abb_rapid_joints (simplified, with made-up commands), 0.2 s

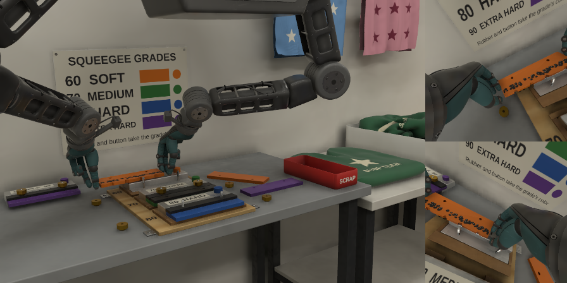R joints -3 26 -62 111 -24 -66 79, 306 -15 901, 1 17 -99, 100 -7 0, 14, tips 15 32 125, 24 61 125, 6 61 125, -10 40 66. L joints -12 54 -45 118 -7 -43 72, 321 195 902, -1 -17 -99, -100 6 0, 13, tips 15 -33 124, 24 -61 126, 6 -61 126, -10 -40 66. Torso joints 575. Base. Camera -773 578 1236, 80 -56 -21, -58 -82 -3
T_ROB_R: MoveAbsJ [-2.9,25.9,-61.5,110.6,-24.2,-66.1,79.5], v10, fine, tool0;
T_ROB_R: g_MoveTo 13.9;
T_ROB_R: Set_thumb [15.2,32.2,124.5];
T_ROB_R: Set_index [23.7,61.4,125.2];
T_ROB_R: Set_middle [6.5,60.7,125.4];
T_ROB_R: Set_ring [-9.9,40.3,65.8];
T_ROB_L: MoveAbsJ [-12.2,53.8,-44.9,118.4,-7.4,-42.6,72.4], v10, fine, tool0;
T_ROB_L: g_MoveTo 13.2;
T_ROB_L: Set_thumb [15.2,-32.9,124.4];
T_ROB_L: Set_index [23.7,-61.3,125.7];
T_ROB_L: Set_middle [5.9,-60.8,125.6];
T_ROB_L: Set_ring [-10.0,-40.4,65.9];
Set_torso [575.0];
Set_base [0.0,0.0,0.0];

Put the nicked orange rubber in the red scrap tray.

T_ROB_R: MoveAbsJ [-2.9,25.9,-61.6,110.6,-24.1,-65.6,79.4], v10, fine, tool0;
T_ROB_R: g_MoveTo 14.4;
T_ROB_R: Set_thumb [15.2,32.4,124.5];
T_ROB_R: Set_index [25.0,62.6,126.2];
T_ROB_R: Set_middle [6.5,61.3,124.7];
T_ROB_R: Set_ring [-9.9,40.0,65.8];
T_ROB_L: MoveAbsJ [-12.4,54.1,-44.8,118.3,-7.2,-41.7,72.5], v10, fine, tool0;
T_ROB_L: g_MoveTo 13.5;
T_ROB_L: Set_thumb [15.2,-33.2,123.9];
T_ROB_L: Set_index [25.1,-63.2,126.2];
T_ROB_L: Set_middle [5.9,-60.4,125.2];
T_ROB_L: Set_ring [-10.0,-40.3,65.1];
Set_base [-0.1,0.0,0.0];
